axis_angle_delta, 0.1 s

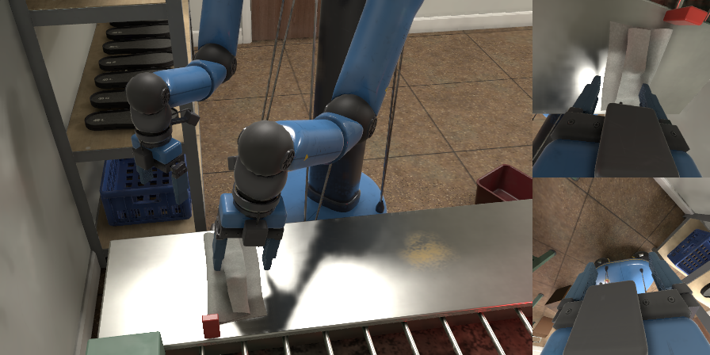R 522 -61 725, 0 0 -100, 0 -100 0, 94. L 622 236 794, 13 -12 -98, 71 -68 17, 70. Camera 1033 599 1428, -61 -46 -64, -61 80 0

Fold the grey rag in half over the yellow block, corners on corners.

right position: 0.0 0.0 0.0
left position: -0.9 0.9 -0.2; rotation: -0.81 -0.59 0.05 0.9
